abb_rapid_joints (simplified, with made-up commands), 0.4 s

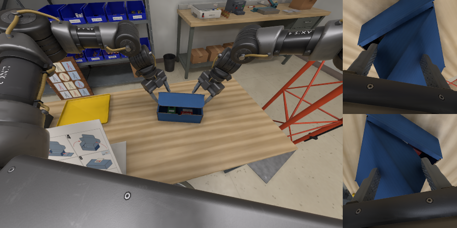R joints 110 16 -117 91 -47 25 35, 562 -57 138, -3 35 -94, -68 -69 -24, 73. L joints 104 31 -104 102 -60 15 38, 543 134 137, 4 -35 -94, 80 -55 24, 76. Torso joints 672. Base. Head 10 54. Camera 122 13 559, 59 10 -80, 17 -98 0
T_ROB_R: MoveAbsJ [110.3,16.3,-117.1,91.2,-47.4,24.9,34.5], v10, fine, tool0;
T_ROB_R: g_MoveTo 73.3;
T_ROB_L: MoveAbsJ [104.4,31.1,-104.2,101.9,-60.5,14.7,38.3], v10, fine, tool0;
T_ROB_L: g_MoveTo 76.5;
Set_torso [672.1];
Set_base [0.0,0.0,0.0];
Set_head [10.0,53.5];

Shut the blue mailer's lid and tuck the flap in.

T_ROB_R: MoveAbsJ [109.5,16.4,-117.2,91.7,-47.3,24.3,34.6], v30, fine, tool0;
T_ROB_R: g_MoveTo 76.2;
T_ROB_L: MoveAbsJ [103.6,31.1,-104.4,102.3,-60.3,14.0,38.4], v30, fine, tool0;
T_ROB_L: g_MoveTo 76.1;
